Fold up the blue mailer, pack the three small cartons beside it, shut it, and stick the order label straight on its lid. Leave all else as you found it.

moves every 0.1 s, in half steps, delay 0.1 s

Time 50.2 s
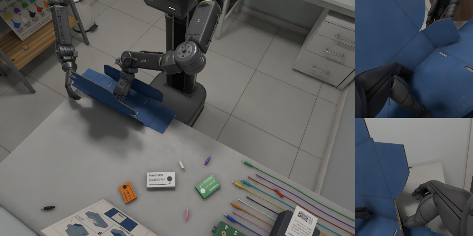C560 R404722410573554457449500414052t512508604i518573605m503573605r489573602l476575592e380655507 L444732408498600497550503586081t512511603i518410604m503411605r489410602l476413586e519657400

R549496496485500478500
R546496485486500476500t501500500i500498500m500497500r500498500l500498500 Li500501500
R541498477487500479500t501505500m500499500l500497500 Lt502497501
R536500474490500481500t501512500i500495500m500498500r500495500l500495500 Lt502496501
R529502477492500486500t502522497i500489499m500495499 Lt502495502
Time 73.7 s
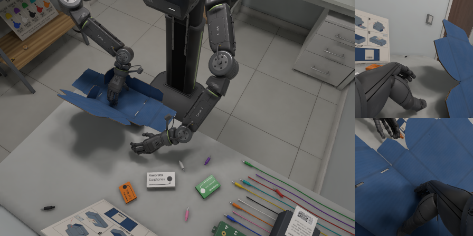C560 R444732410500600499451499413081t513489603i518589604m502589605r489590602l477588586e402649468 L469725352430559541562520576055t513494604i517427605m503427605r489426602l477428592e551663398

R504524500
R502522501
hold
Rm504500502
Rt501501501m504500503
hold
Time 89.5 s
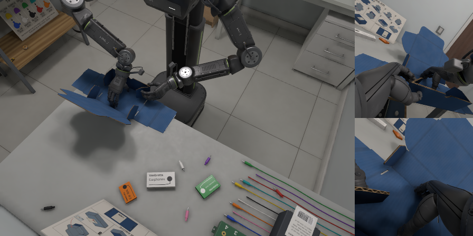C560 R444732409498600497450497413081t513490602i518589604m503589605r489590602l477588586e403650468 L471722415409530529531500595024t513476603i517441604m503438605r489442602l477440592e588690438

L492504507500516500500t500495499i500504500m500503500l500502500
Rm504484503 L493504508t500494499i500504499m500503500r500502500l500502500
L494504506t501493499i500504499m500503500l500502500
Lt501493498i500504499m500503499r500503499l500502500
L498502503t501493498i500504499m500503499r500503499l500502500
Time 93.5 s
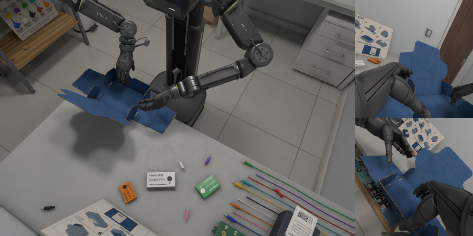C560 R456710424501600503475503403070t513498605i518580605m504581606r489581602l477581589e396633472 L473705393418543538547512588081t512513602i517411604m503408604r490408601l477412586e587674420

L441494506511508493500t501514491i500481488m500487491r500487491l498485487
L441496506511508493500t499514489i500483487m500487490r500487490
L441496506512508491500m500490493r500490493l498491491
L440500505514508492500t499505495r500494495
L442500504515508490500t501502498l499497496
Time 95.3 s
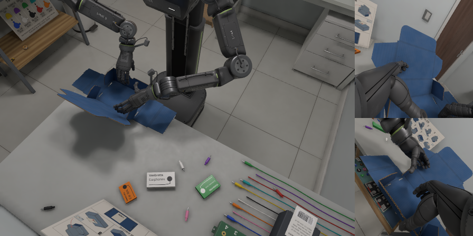C560 R455710424501600503475503403070t513498605i518580605m504581606r489581602l477581589e396633472 L453704394426544552555493583081t513531589i517390590m503389591r489389588l475396572e570681414

L500498504
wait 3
R499534497503500499500 L501502503
R499568495505502499500 L501508503497502501500
R496588491508502498500e518556485 L499512502
R494588490508502498500 L499514502496502502500
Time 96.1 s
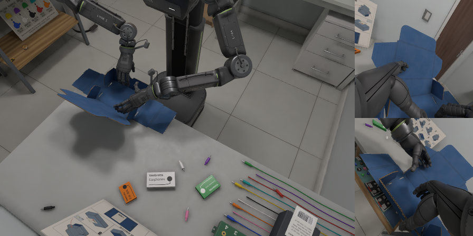C560 R455716424502600505474505404070t513498605i518580605m504581606r489581602l477581589e398639471 L454705394427544552555494583081t513531589i517390590m503389591r489389588l474396571e570681414

R495576493508500498500 L499514502
R496564495 L501516503496500502500
R498550499505500499500 L499516502496500500500
R500538500506500497500 L500516504496500500500
R498522499512500495500 L501516505
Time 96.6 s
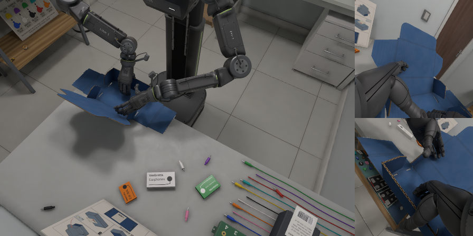C560 R455730422503599510474510404070t513498605i518580605m504581606r489581602l477581589e400646469 L453708394427544551556496583081t513531589i517390590m503389591r489389588l474396571e569682415

R499510497519500495500 L506516510
R498506496525500493500e512486486 L508514514
R499504495527500493500t500502500 L511510518
R498504496530500492500i500501500 L512508523
R499502497530502492500 L513506526l499499499
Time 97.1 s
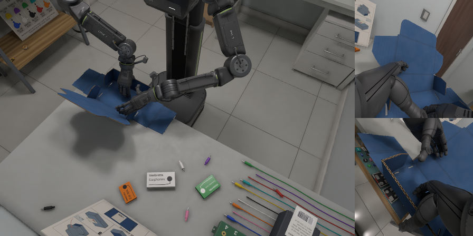C560 R454729421506598521475522406069t512498604i518579605m504580605r489581602l477581589e401643468 L455710396426545551556498583081t513531589i517390590m503389591r489389588l474395570e571683416

R500504500525500493500 L515508527502502501500
Ri500503500m499502501 L515510527502502501500
L513512526502500501500
Rt501500501 L513514526499500502500
Ri501504500 L512516528499500502500l500501502
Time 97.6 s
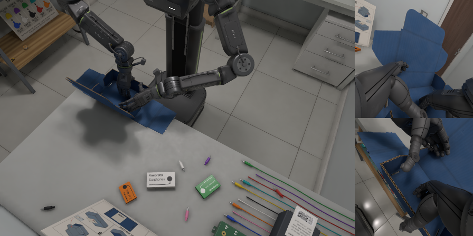C560 R454728421509595531476532408069t512498604i517579605m503580605r489581602l477581589e402642467 L458711401426546550556500583081t513531589i517390590m503389591r489389588l474393567e574684419

L511518525496500502500
Rm500502501 L509522521493500505500l499502503
Rm500501501 L504524516489500507500
Rt501506501i500499500m500498501 L503524511489500507500l499503504
Rt501511501i500496500m500497500 L499522509490500506500
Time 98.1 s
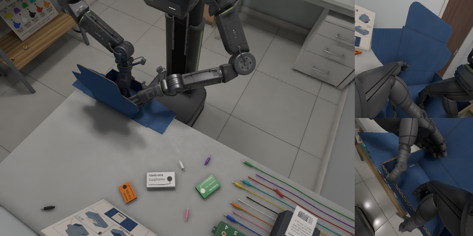C560 R454728421509595531476532408071t512497605i517580606m503581605r489581602l477581589e402642467 L459714404425548545556510582081t513531589i517390590m503389591r489389588l474393567e577686423

Rt501514501i500495500m500495500r500494500l500496502 L500520507495502504500l499503504
R501512505503502499500t501510501m500496500 L499516506498502503500l499503504
R500508507494502503500t501506500m500497500r500493500l500495502 L500514504l499503504
R501502510484502507500t501502500l500496501 Lt495499500
R502494513476500509500t501499500i500497500 Lt493499501
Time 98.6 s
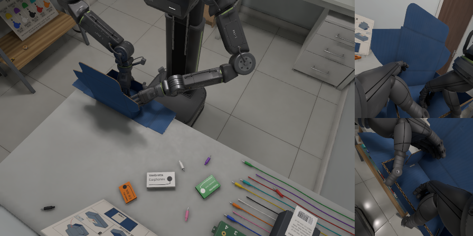C560 R454729421509596528475529408058t512506605i517578606m503576605r489575602l477577591e401642468 L460715404424549542556518581081t518532588i517390590m503389591r489389588l475395569e577686423

R503480511472500509500t501498500i500498500m500498500r500497500l500497500e491496508 Lt492499501l498502503
R504454509469500510500t501490499i500505499m500505500r500508500l500507497e488480509
R501430510467500509500t500492499e483466513 Lt490499501
R491408516470500508500e473452524 Lt489499501l497502502
R480400519475500507500e467442534 Lt488498501
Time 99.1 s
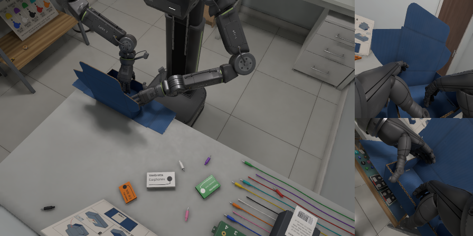C560 R455721423502600508474509404068t513499605i517580605m503580605r489580602l477580589e398638470 L460715404424549542556518581081t517532589i517390590m503389591r489389588l475395570e577687424

R478422518
Ll496499499
Lt487498500l496498498
Lt486498500
R498498499500500500500 Ll496500500
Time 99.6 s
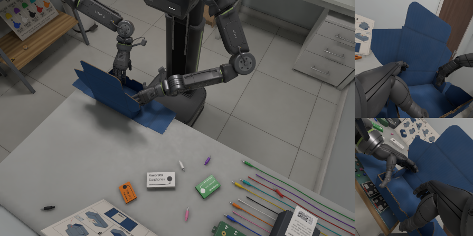C560 R452710425500600500474500404070t513498604i517580605m503581605r489581602l477581589e395633474 L460715405424549542556517581081t516531589i517390590m503389591r489389588l475395570e577687424

Lt486498500
R498500499499500497500
R487496499492498486500 Lt485498500l496501501
R472492500485496473500
R462490501481494464500 Lt485498500
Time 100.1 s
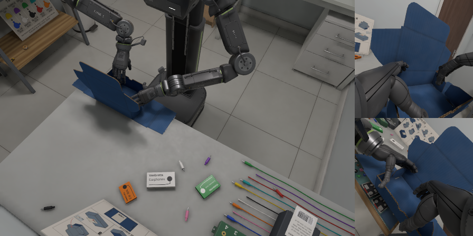C560 R451709425504600498474499403070t513498604i517580605m503581605r489581602l477581589e391633478 L460715404424549542556517581081t515531589i517390590m503389591r489389588l475394569e577687424

R456488505477492459500e434520607 Lt484498500l496502502
R458488506477492457500
R460488509477492457500 Lt484498499l496502502
R461488512477494457500 Lt484497499l496502503
R460488514477494457500t500501500r500499500l499500501 Lt483497499
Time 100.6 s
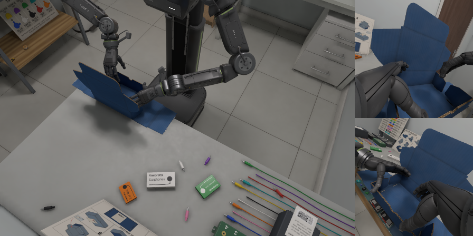C560 R444707425532594484478491403070t512498604i517580605m503581605r489581602l477581589e380639500 L460715404424549542556516581081t514532589i517390590m503389591r489389588l474394568e577687424

R462488518477494457500 Ll496502503
R463488520477494457500i500499500m500499500l500499501 Ll496503504
R466488522477494457500
R469490526477494457500
R470492531477496457500 Lt483497500
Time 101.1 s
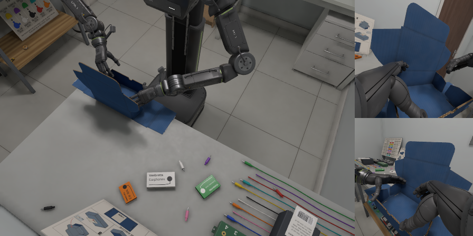C560 R438703429558576472478482404068t513499605i517580605m503580605r489580602l477581589e377648521 L460715404424549542556516582081t514532588i517390590m503389591r489389588l474394569e577687424

R473494535478496455500t500501500r500499500 Ll495503504
R473496542479498456500
R475500548479498456500m500499500
R475502555479500456500
R478508563479504456500t500501500i500498500r500499500l500499500 Lt482497500
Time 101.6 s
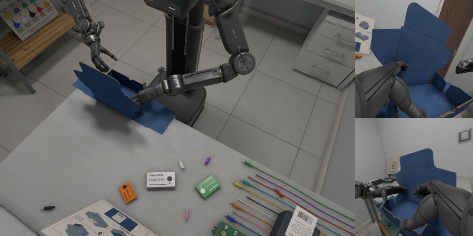C560 R434701436579551465474475407067t513500605i517580605m503579605r489580602l477581590e382663541 L460715404424549542556516582081t514531588i517390590m503389591r489389588l475395570e577687424

R480518574480508454500i500499500m500499500e558558596
R481530586483514453500i500498500r500499500l500499500e559544594
R478552594490520457500m500499500r500499500e561534590
R474572598496526463500t500501500l500499501 Ll494502502
R468594588504532470500m500499500l500498501
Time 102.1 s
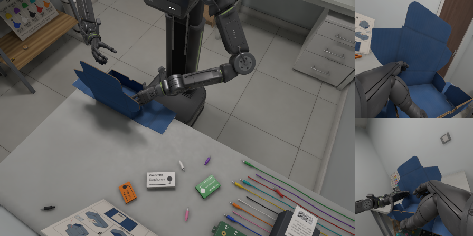C560 R430706453587522455461475412065t513501605i517578605m503578605r489579602l477579590e393671559 L460715405424549543556515582081t513531589i517390590m503389591r489389588l475396571e577687424

R463610576510534478500 Ll494502502
R457622558515534486500l499500500
R453628542519534490500l500501500
R450630527523534492500
R450626515524532495500 Lt483497499
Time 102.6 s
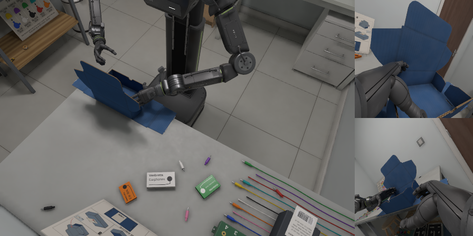C560 R422727466577515438440487421063t513501605i517577605m503578605r489578602l477579590e403678565 L460715405424549543556515582081t513531589i517390590m503389591r489389588l475396571e577687424

R462594506518524497500 Ll494503503
R478554501
Ll494503503
Ll493503503
R499504497
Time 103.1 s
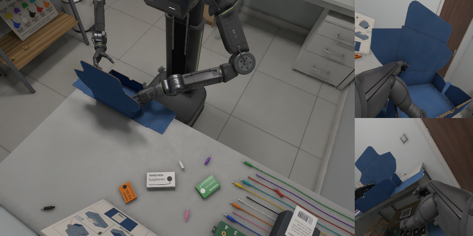C560 R416741467569519431430495429063t513501605i517577605m503578605r489578602l477579590e407683564 L460715405424549543556516582081t513531589i517390590m503389591r489389588l475397572e577687424

Ll493503503
Ll494503504
hold
R499502495 Ll494504505
R498504492 Lt483498499
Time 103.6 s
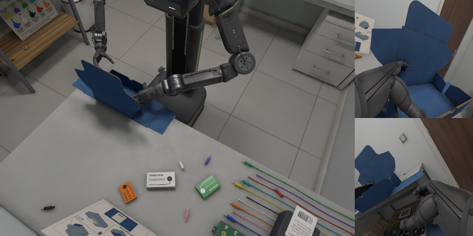C560 R416741467569520431430495429063t513501605i517577605m503578605r489578602l477579590e407683564 L460715405424549542556516582081t513531589i517390590m503389591r489389588l475398574e577687424

hold
R500502493 Lt484498499l494503503
Ll494503502
hold
Lt484497499l495501501
Lt483497499
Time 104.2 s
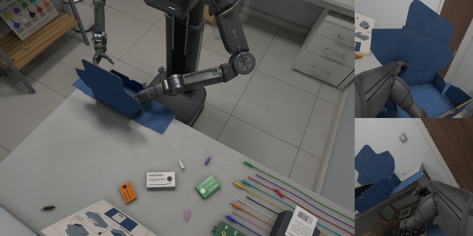C560 R415742467569520431430495429063t513501605i517577605m503578605r489578602l477579590e407684564 L460715405424549542556516582081t513532589i517390590m503389591r489389588l475399574e577687424

R498500492
R491502472
R483504449 Lt482496498l495502501
R479504432 Ll495501501
R475494430
R480460451500500504500 Lt483497499l495501501
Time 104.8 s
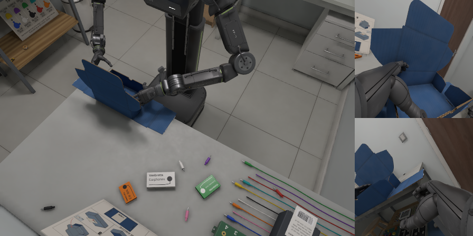C560 R413742459569520431430495429063t513501605i517577605m503578605r489578602l477579590e406687558 L460715405424549543556515582081t513531588i517390590m503389591r489389588l475398573e577687424

R484424472499500509500 Lt484497500
R490408485499498522500 Lt485497500
R494412487496496535500i501500501 Ll495502502
R497432482493494544500
R498452480489496547500 Lt485497500l495502503
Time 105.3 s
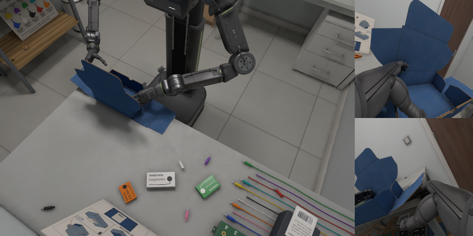C560 R410729454567528431432485428063t513501605i517577605m503577605r489578602l477579590e402680562 L460715405424549543556515582081t513531588i517390590m503389591r489389588l476399573e577687424

R499466478488498549500i501501500 Lt486497500l495502503
R499472478487498550500 Ll495503503
R500474477487496550500 Ll495503503
R500474477487492550500i501502499
R501476475488490549500 Lt487498501
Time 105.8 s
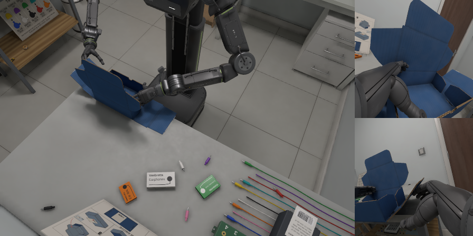C560 R409722451557543430444458429062t513501605i518576606m503577605r489578602l477579590e403681562 L460715405424549543556515582081t513531588i517390590m503389591r489389588l476400574e577687424

R500476472488488549500i501503499
R501476470486486548500
R501478470486484545500 Lt485497500
R501478470484480544500
R502480469486478545500i500502500
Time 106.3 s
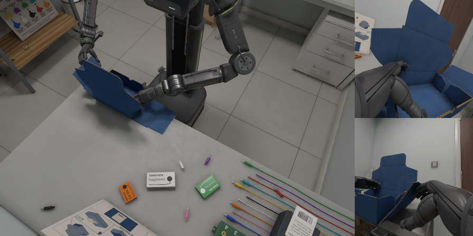C560 R409718446547554430468437430063t513501605i518577605m503577605r489578602l477579590e400681558 L460715405424549543556516581081t514531589i517390590m503389591r489389588l476399574e577687424

R503480467487476543500
R506480466488472541500 Lt484498499
R507480465489470540500
R505480464491468539500
R508480463492466537500 Ll495501502
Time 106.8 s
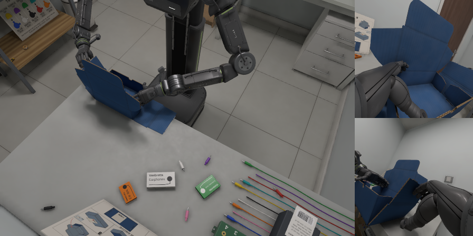C560 R410714439543560433500426433063t513501605i517577605m503577605r489578602l477579590e393678550 L460715405424549543556516582081t513531589i517390590m503389591r489389588l476399574e577687424

R510480462495464536500
R514480460499462534500i502503500 Ll495502502
R518480460502460533500
R524482458505458531500i503504500
R532486456508458530500i503501500r500497500l500499501 Ll497500500
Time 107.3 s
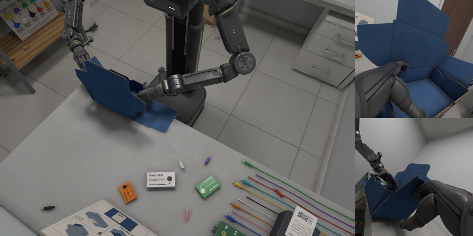C560 R411710432543569441534428440062t513502605i516574605m503577605r489578602l477579590e386673538 L460715405425549543556515581081t513532588i517390590m503389591r489389588l474400575e577686423

R552494449512460532500t500505500i502498500m501499500
R569504448514464536500t500501500i502502500r500498500 Lt485497501l498500500
R569518452511474541500i501504500e490486425 Ll498501501
R559530462505482547500t500501500i501504500m502501500r500499500l500499500 Ll498502502
R552540470502488549500t500501500i502510500 Lt485496501
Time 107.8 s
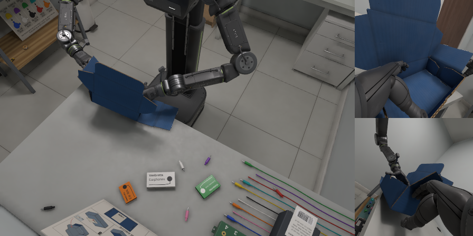C560 R419710424538581455561442446053t513503605i515565605m502573605r489576602l477577591e383669524 L461714404425550544557515581081t514532588i517390590m503389591r489389588l475397572e578685422

R541540473501494551500t500503500m501499500r500498500l500498501
R525532484498498552500t500502500i503507500r500498500 Ll501498499
R519530490496502551500t500503500i502501500m500497500r500497500l500497501 Lt495498501l501497497
R512528495497504549500t500504500i500496500m499500500r500497500 Lt509502500l501497497
R506524497497504545500t500512500i499490500m500498500 Lt512503500l500498497
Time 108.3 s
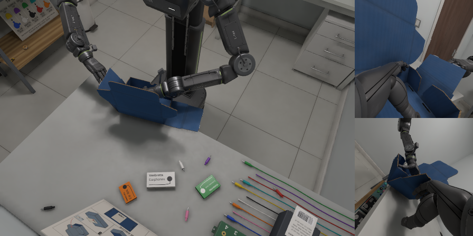C560 R425718420509589456579467448055t513506605i519575605m504572605r489573602l477574592e381662516 L459717405424548544556515581081t500528589i517390590m503389591r490389588l474397573e577686423

R504516498497502533500t501521497i499486499m500495499 Lt511502499l500497496
Rt501519497m500493499
Rt500492500i500504500m500500501
Rm500503501
hold
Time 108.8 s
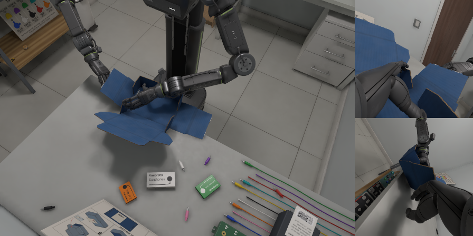C560 R425721419493589455583480448035t513519604i518565605m503568605r489571602l477573592e380658513 L459717405424548543556516581081t513531588i517390590m503389591r490389588l474395570e577686423

hold
R482500511 L505482503
R461500519 L510462503
R446502526t500499500 L512448503
R442502529499502497500r500501500 L512442503499500497500
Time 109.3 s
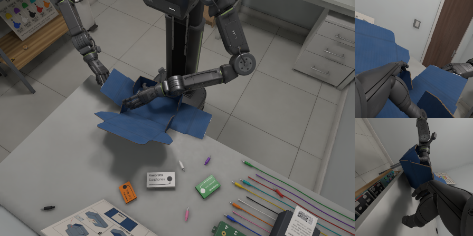C560 R422721421493589455583480448050t513509604i518571605m504571605r489571602l477573592e379657516 L460713405424548543556516581081t513531588i517390590m503389591r490389588l474395570e579686424

R452504532499508486500t500499500 L503440502500502484500
R465506533502514473500t500498500i500501500m500501500l500501500 L493440500499504469500t500499502i500502501m500502501r500502502l500501501
R474506533502520464500t500499500r500501500 L482440499498506460500t500498503
R478506534501522459500t500498500i500502500m500502500r500501500l500501500 L475440499499506453500i500502502m500503502l501502503
R480508535502524457500m500501500r500501500 L469442501498506451500t500497502i500500501m500501500r500503502
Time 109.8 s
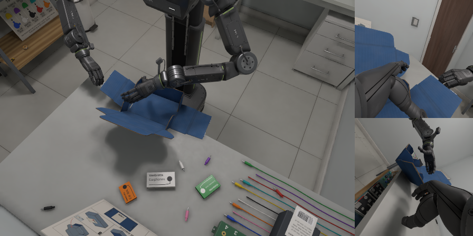C560 R414722427502590456575470442052t513507604i518571605m503572605r489572602l477574592e380661526 L460702405433559545560507580081t513530590i517392591m503391592r490391589l475397573e575685420

R482508536503524455500t500498500i500502500m500502500r500502500l500501500 L465442505497506450500t500492505i500504502m500503501r500505504l501502502
R484506537503524455500m500501500 L458446508495506449500t500497503i500503503m500504504l501502503
R482506536500524456500i500502500m500502500r500502500l500502499 L454448513494504450500t500497503i500504504r500504504l501504504e383454431
R482508536500524456500t500499500m500501500 L446454517492502449500t500500501m500504504r500505504l501504504e376438431
R483508534500524456500t500498500m500502500r500501500 L441460522488502449500t500497503i500506505m500507505r500505504l500505505e374424434
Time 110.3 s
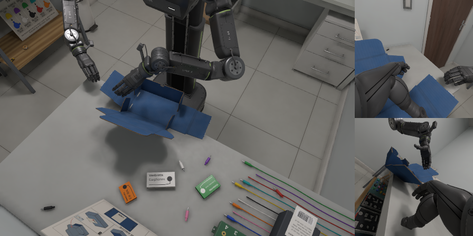C560 R410724433522587455552451430056t513505604i518574605m503574605r489574602l478575592e384668536 L452693406458579546561487578081t513524595i517395594m503395596r490396594l476402578e555678407

R485508535502524457500i500501500m500501500r500501500 L444472525481498452500t500491506i500507505r500506504l500505504e377406441
R482508536502524457500t500498500i500501500m500501500r500502500l499504499 L451488529477494457500t500491506i500509506m500507505r500506504l500505504e387382447
R484506537502524457500i500501500m500501500r500501500 L467508529469490461500t500492504i500509505m500505503r500506503l500504503e409366454
R484508537502526457500t500498500i500502500m500502500r500502500l499504499 L489524528464486466500t500494503i500509505m500506503r500506503l500504503e423360465
R485508535502524457500t500499500r500501500 L513540521461484471500t500495502m500506503r500506503l500504503e437364478
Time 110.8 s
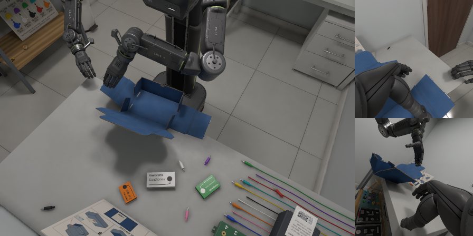C560 R407725440539578451524440423060t513503604i518575605m503576605r489576602l477577591e388672545 L442690412484593533554480582081t513515601i517406602m503404602r490405600l477409583e534656396

R485508535502524457500t500499500l500501499 L533552519459482474500t500496502i500502501m500501500r500504502e439370490
R486508533502524457500t500499500r500501500e514512520 L554560515457482478500t500491503i500504501m500501500e440372500
R485508535503524455500e521514528 L566562510458484481500t500498500i500501500m500501500e435378513
R485508535503524455500 L556546502469488487500t500495501i500503501m500503501e447410516
R486508536503524455500l499503499 Lt500504499i500498500m500502502
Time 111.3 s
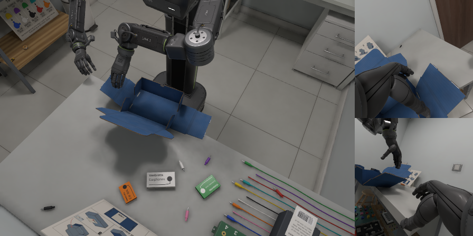C560 R404726447552565445492439421063t513502604i518577605m503577605r489578602l478576591e392674551 L450701415497600505542497591081t513507604i517412604m503408604r490410602l477412586e522632396

R488510537502524457500
R488508532501524459500
R492506526501518470500
hold
hold
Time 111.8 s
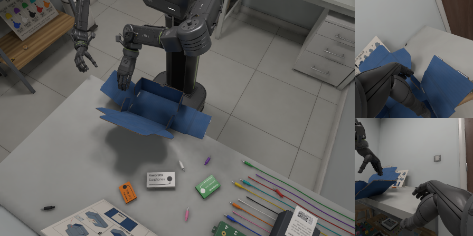C560 R402728453559551437465446424063t513501604i518577605m503577605r489578602l477578591e395676556 L453704414499600500540500592081t513511603i517412605m503410606r490410602l477412586e521629397

hold
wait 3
R503498502
R505496503 L506498501
R505496503
R505496503
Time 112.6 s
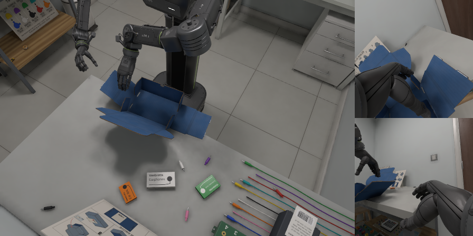C560 R402728454559550437463447424063t513501604i518577605m503577605r489578602l477578591e395676557 L453704414499600500540500592081t513511603i517412605m503410606r490410602l477412586e521629397

hold
hold
hold
B500503500
B500514500
L505500499500500500500 B500529500
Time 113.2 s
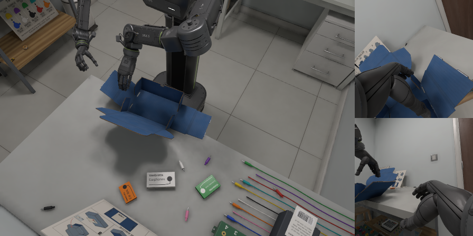C560 R402728453559549436463447424063t513501604i518577605m503577605r489578602l477578591e398676556 L454704414500600500540500592081t513511603i517412605m503410606r490410602l477412586e523629396

B500542500
B499551500
B499556500
B500554500
B500546500
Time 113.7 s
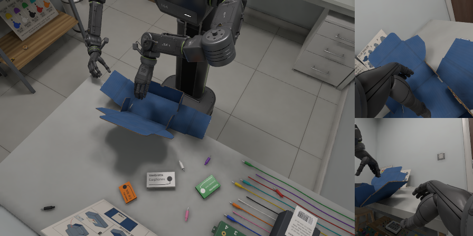C560 R425727440559550437463447424063t513501604i518577605m503577605r489578602l477578591e421676542 L477704400499600500540500592081t513511603i517412605m503410606r490410602l477412586e546629382

B499534500
B499519500
hold
hold
hold
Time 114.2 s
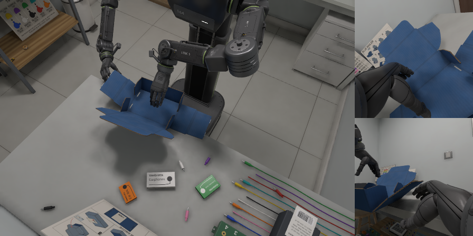C560 R436727434559550437463447424063t513501604i518577605m503577605r489578602l477578591e429676537 L487704394499600500540500592081t513511603i517412605m503410606r490410602l477412586e554629377

hold
hold
L504530500e480500507
L499562502e460502514
L495588501e452512516
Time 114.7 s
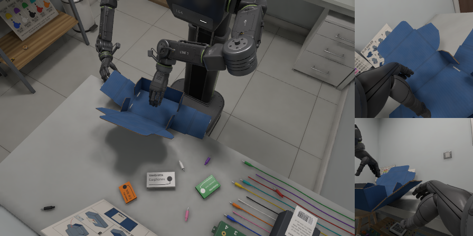C560 R435727434559550437463447424063t513501604i518577605m503577605r489578602l477578591e429676537 L487706394500600500540500592081t513511603i517412605m503410606r490410602l477412586e552629378

L496594500e454532515
L497592498500502500500e470552508
L499584497e483562506
L499574495e494562503
L498562492e493550505
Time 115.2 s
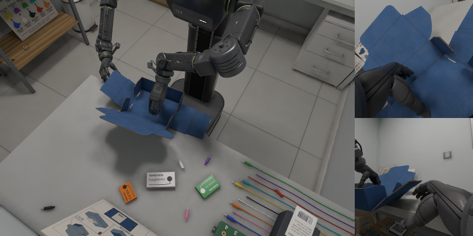C560 R435728434559550437463447424063t513501604i518577605m503577605r489578602l477578591e429676537 L485724394500600500540500592081t513511603i517412605m503410606r490410602l477412586e546638380

L492542482499502502500
L489522475499506502500
R504498500502502497500 L485508470499510502500
R509500501502506492500 L485502470500512500500e515508495
R512500500503508490500 L483498469500512500500e517512494
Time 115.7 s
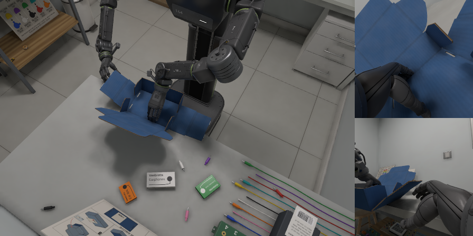C560 R435727434559549436462447424063t513501604i518577605m503577605r489578602l477578591e429676538 L483731390500600500544500590081t513511603i517412605m503410606r490410602l477412586e546642380

R512502500504508489500 L484498472500512500500e517512494
R512500500504508489500 L484498475499512502500
R512500500503508488500 L487498479499510502500
R512500500503510488500 L493498484
R513500501503510488500 L500498493500504500500
